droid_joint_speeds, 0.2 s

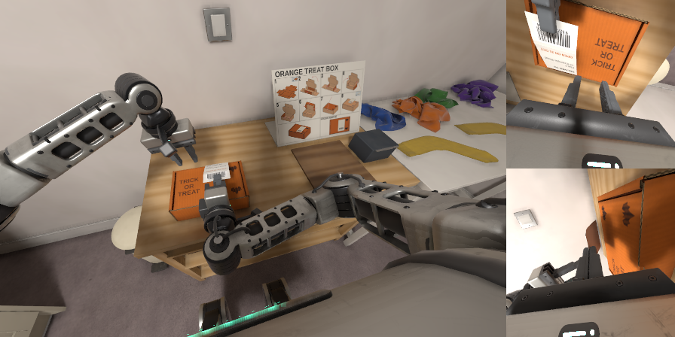R joints 44 14 -98 112 -36 -104 2, 411 3 135, 98 -5 -22, -22 1 -98, 0. L joints 68 26 -67 91 70 -94 56, 489 79 158, 9 -13 -99, 5 99 -12, 35. Torso joints 399. Base. Head -15 50. Camera 114 -20 517, 62 -17 -77, -26 -97 0

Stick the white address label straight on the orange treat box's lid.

[-0.13, -0.19, -0.06, -0.33, -0.10, 0.07, 0.11, 1.00, 0.08, -0.61, -0.21, -0.62, -0.11, -0.13, 0.05, 0.68, 0.000, 0.000, 0.000, 0.00, 0.00, 0.00]
